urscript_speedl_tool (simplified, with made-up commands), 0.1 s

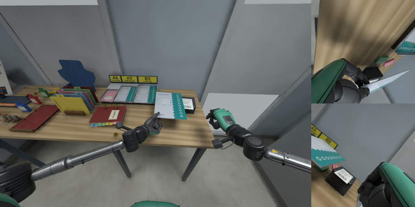R 273 407 362, -7 77 63, -9 -64 77, 0, tips 21 44 80, 17 48 125, 6 44 75, -10 40 66, -22 39 60. L 11 414 392, 54 -22 81, -12 -97 -19, 0, tips 15 -40 124, 23 -55 125, 6 -55 124, -10 -42 56, -22 -42 51. Base. Head 3 38. Camera 1405, 0 65 76, 100 0 0

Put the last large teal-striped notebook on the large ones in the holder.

right: speedl(in_tool([0.000, 0.000, 0.000, 0.00, 0.00, 0.00]), a=5)
right: rq_move(255)
right: set_thumb([0.000, 0.000, 0.000])
right: set_index([0.000, 0.000, 0.000])
right: set_middle([0.000, 0.000, 0.000])
right: set_ring([0.000, 0.000, 0.000])
right: set_little([0.000, 0.000, 0.000])
left: speedl(in_tool([0.000, 0.000, 0.000, 0.00, 0.00, 0.00]), a=5)
left: rq_move(255)
left: set_thumb([0.000, 0.000, 0.000])
left: set_index([0.000, 0.000, 0.000])
left: set_middle([0.000, 0.000, 0.000])
left: set_ring([0.000, 0.000, 0.000])
left: set_little([0.000, 0.000, 0.000])
set_base([0.166, 0.227, 0.01])
set_head([0.00, 0.00])
